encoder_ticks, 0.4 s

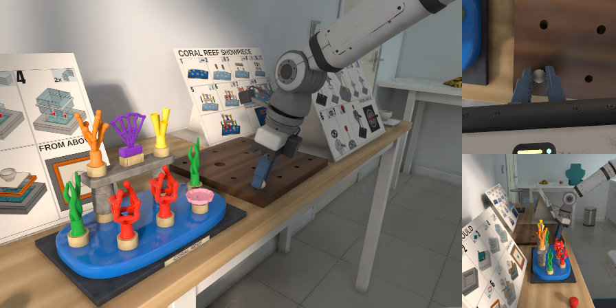R joints 5 4 122 7 39 -21, 505 -24 887, 26 5 -96, 19 -98 0, 19. Torso joints 326. Base. Camera 164 491 1161, 60 -73 -34, -77 -64 4
2108,2097,3439,2126,2488,1806,19,326,0,0,2048

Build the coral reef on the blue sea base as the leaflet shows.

2091,2057,3383,2109,2581,1843,15,326,0,0,2048
